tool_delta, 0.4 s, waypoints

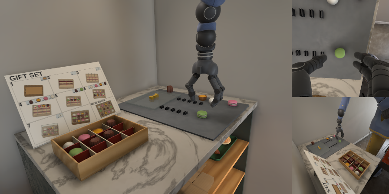R 239 271 763, 0 100 0, 73 0 -69, 79, tips 0 -52 176, 15 50 178, -15 50 178. Base. Camera 1225, -2 30 95, 100 6 0

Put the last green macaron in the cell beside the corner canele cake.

R497496520500500500475t500513500i500488500m500488500 B500500500
